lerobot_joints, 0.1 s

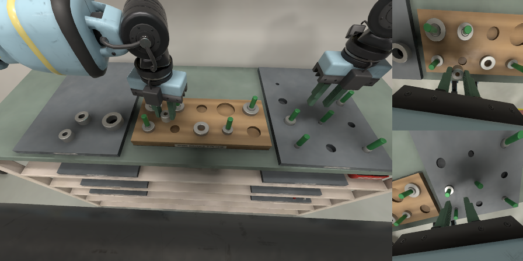R joints 117 55 -80 103 92 -99 51, 503 -303 123, 0 1 -100, -5 -100 -1, 30. L joints 124 29 -93 108 -84 89 -112, 460 94 105, 1 0 -100, -18 -98 -1, 27. Torso joints 405. Base. Head 3 56. Camera 185 3 438, 56 3 -83, 4 -100 0
{"right_j1.pos": 116.6, "right_j2.pos": 55.3, "right_j3.pos": -80.3, "right_j4.pos": 103.2, "right_j5.pos": 92.2, "right_j6.pos": -98.8, "right_j7.pos": 51.2, "right_grip.pos": 27, "left_j1.pos": 124.4, "left_j2.pos": 29.2, "left_j3.pos": -92.9, "left_j4.pos": 107.8, "left_j5.pos": -84.0, "left_j6.pos": 88.9, "left_j7.pos": -112.0, "left_grip.pos": 25, "t1.pos": 405.1, "forward.pos": 0.0, "left.pos": 0.0, "turn_left.pos": 0.0, "pan.pos": 2.6, "tilt.pos": 56.0}

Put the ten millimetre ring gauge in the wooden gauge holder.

{"right_j1.pos": 115.7, "right_j2.pos": 59.0, "right_j3.pos": -79.7, "right_j4.pos": 99.8, "right_j5.pos": 90.8, "right_j6.pos": -99.1, "right_j7.pos": 46.7, "right_grip.pos": 27, "left_j1.pos": 122.0, "left_j2.pos": 27.1, "left_j3.pos": -93.9, "left_j4.pos": 106.0, "left_j5.pos": -86.5, "left_j6.pos": 86.9, "left_j7.pos": -112.4, "left_grip.pos": 0, "t1.pos": 405.1, "forward.pos": -0.1, "left.pos": 0.2, "turn_left.pos": 0.0, "pan.pos": 2.6, "tilt.pos": 56.0}
